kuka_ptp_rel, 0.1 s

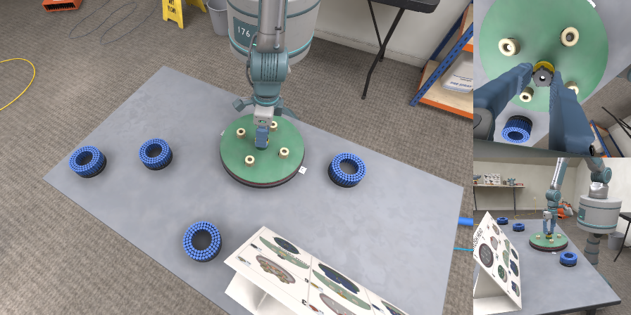R joints -28 52 111 -1 17 -83, 465 235 83, 0 0 -100, -93 -37 0, 35. Torso joints 292. Base. Camera 871 437 694, -41 -31 -86, -54 84 -5

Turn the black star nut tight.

PTP_REL {A1 -0.23, A2 0.08, A3 -0.26, A4 0.56, A5 0.11, A6 11.78}
GRIP(0.0)
